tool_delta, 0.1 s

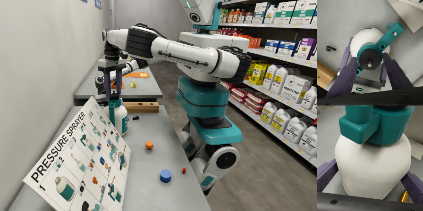R -197 474 821, 45 57 -69, -84 0 -55, 123. L -196 318 818, 0 100 0, -54 0 -84, 56. Base. Camera 536, 3 41 91, 100 -6 0

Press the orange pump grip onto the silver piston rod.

R500500500500500500495 L501500495
